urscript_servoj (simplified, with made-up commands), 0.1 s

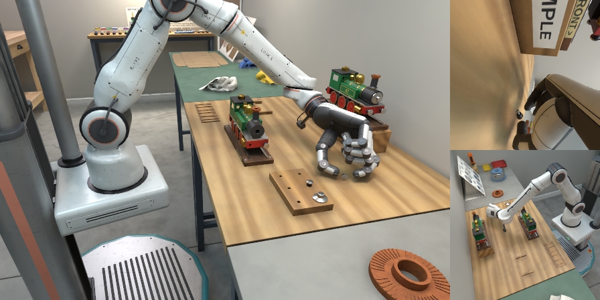R joints 14 27 102 -101 73 37, 563 -378 867, -51 -65 -56, 76 -64 5, 16, tips 25 39 155, 25 90 157, 9 62 104, -14 58 91, -31 55 84. Torso joints 367. Base. Camera 39 -773 1260, 38 79 -48, 90 -43 1
servoj([0.2481, 0.4742, 1.7794, -1.7575, 1.2711, 0.6511])
rq_move(225)
set_thumb([0.025, 0.039, 0.155])
set_index([0.025, 0.090, 0.157])
set_middle([0.009, 0.062, 0.104])
set_ring([-0.014, 0.058, 0.091])
set_little([-0.031, 0.055, 0.084])
set_torso([0.367])
set_base([0.000, 0.000, 0.0000])

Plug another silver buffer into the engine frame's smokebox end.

servoj([0.2694, 0.4181, 1.7829, -1.6677, 1.2004, 0.6375])
rq_move(232)
set_thumb([0.025, 0.043, 0.155])
set_index([0.025, 0.090, 0.156])
set_middle([0.009, 0.062, 0.105])
set_ring([-0.014, 0.057, 0.093])
set_little([-0.030, 0.055, 0.084])
